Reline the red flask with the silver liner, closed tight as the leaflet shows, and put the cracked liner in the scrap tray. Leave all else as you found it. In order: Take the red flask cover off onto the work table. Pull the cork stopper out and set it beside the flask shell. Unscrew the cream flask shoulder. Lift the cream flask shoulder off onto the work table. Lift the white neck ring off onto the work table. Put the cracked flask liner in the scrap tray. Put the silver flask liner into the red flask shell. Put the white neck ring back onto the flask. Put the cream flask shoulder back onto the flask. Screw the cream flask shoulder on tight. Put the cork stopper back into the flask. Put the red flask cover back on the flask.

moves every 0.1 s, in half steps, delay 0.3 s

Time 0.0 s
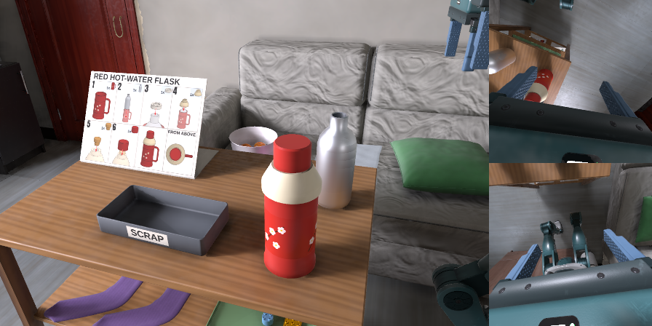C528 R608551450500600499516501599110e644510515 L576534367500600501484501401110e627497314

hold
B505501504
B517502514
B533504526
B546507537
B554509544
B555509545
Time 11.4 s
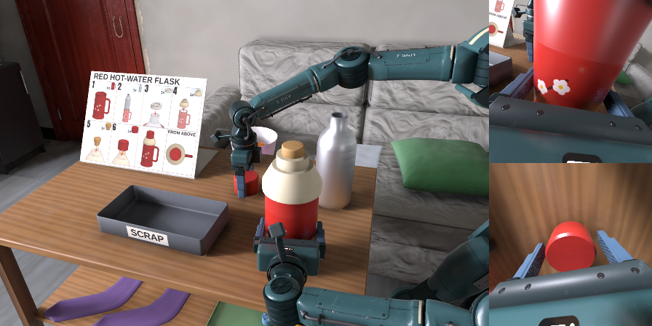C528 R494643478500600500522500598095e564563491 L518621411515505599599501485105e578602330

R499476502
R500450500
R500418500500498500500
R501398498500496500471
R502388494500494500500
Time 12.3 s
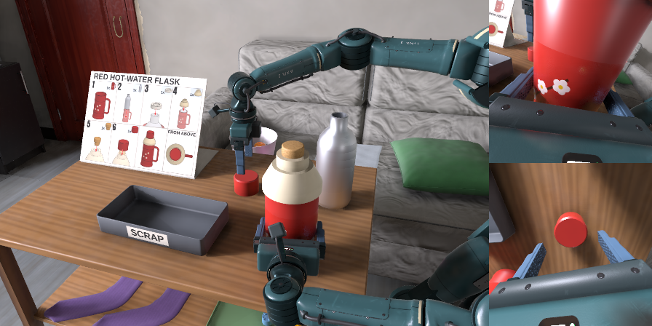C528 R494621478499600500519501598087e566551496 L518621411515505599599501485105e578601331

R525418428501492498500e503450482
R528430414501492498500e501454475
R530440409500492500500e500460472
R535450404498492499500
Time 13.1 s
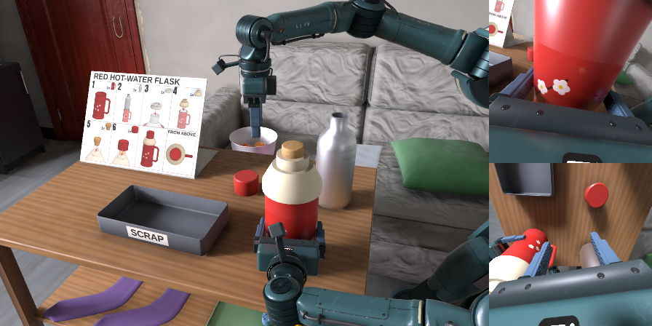C528 R503586451500600500508500600068e567531491 L518621411515505599599501485105e578601331

R533452403501492498500
R533452403500492500500e500470434
R534454406498494499500e502470432
R527462423498494499500
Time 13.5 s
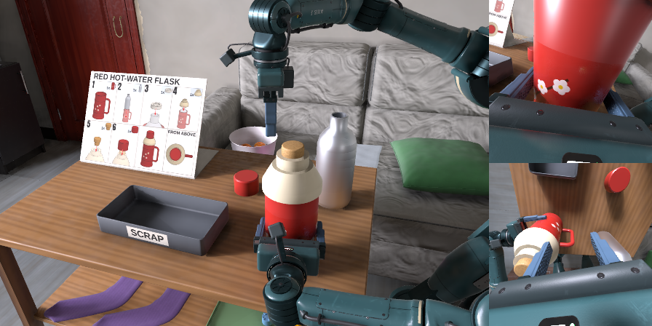C528 R510576430500600500503500600068e566526480 L518621411515505599599501485105e578601331

R520472443
R510486469500498500500
hold
hold
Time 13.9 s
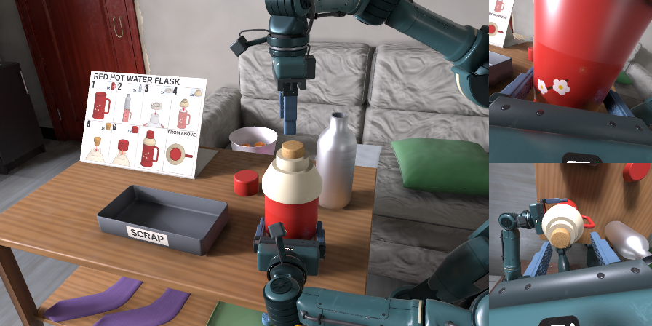C528 R516567411500600500497500600068e566520467 L518621411515505599599501485105e578601331

hold
R500500500
R500502500
R500516500
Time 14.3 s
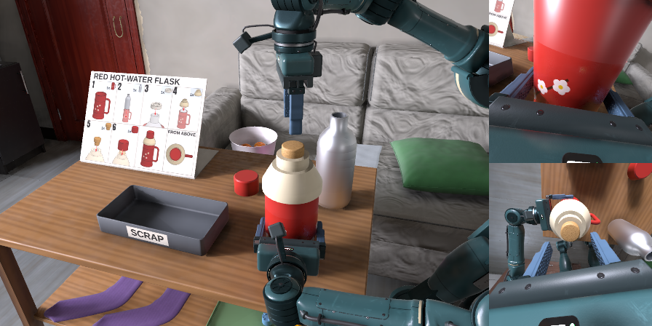C528 R517565407500600500497500600068e566520464 L518621411515505599599501485105e578601331

R500534500
R500548500
R500552500
R500546500
R500536500
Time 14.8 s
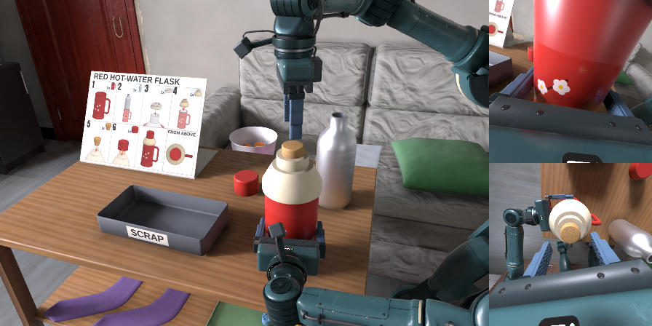C528 R517568407500600500496500600068e565521464 L518621411515505599599501485105e578601331

R500520500
hold
hold
R500500500500500500460
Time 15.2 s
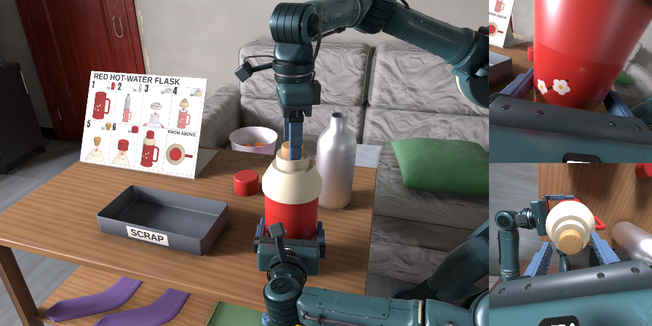C528 R517578407500600500497500600068e564525466 L518621411515505599599501485105e579601330

R500500500500500500460
R500500500500500500460
R500500500500500500460
R500500500500500500460
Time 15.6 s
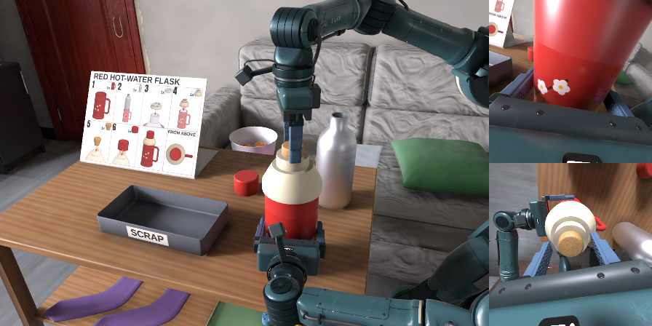C528 R518579407500600500497500600066e564525466 L518621411515505599599501485105e578601331

R500500500500500500460
hold
hold
R500486500
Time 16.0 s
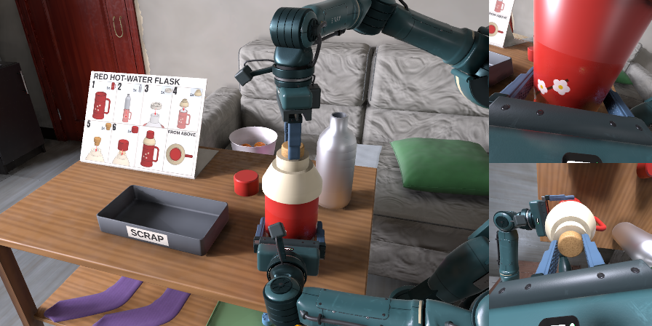C528 R518579407500600500497500600040e564525466 L518621411515505599599501485105e578601331

R502468501
R510444506
R525438514
R552468531e521468553
R575510544e524478582
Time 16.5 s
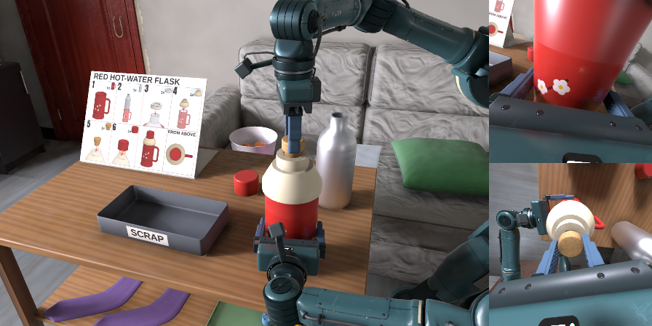C528 R518576407500600500497500600040e564524466 L518621412515505599599501485105e578601331

R585538552500500500500
R586550550
R577564544
R567576538
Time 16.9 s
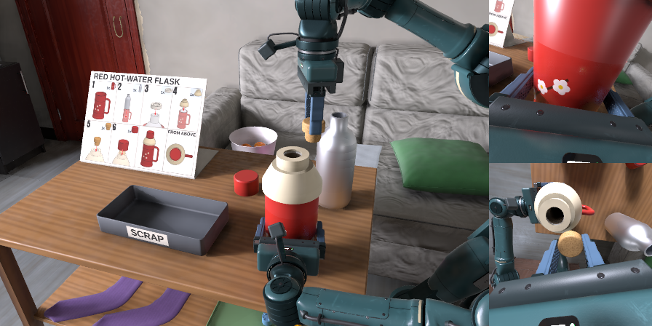C528 R530570413500600500497500600040e568518476 L518621412515505599599501485105e578601331

R553590529e506526541
R539598521e498530527
R523606513e488538510
R510608506e480544501
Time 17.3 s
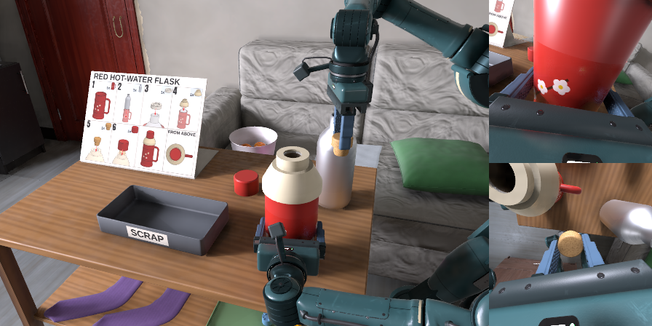C528 R544582421500600500496500600040e572521491 L518621412515505599599501485105e578601331

R504610501e478546491
R502610501
R500608500
R497604501
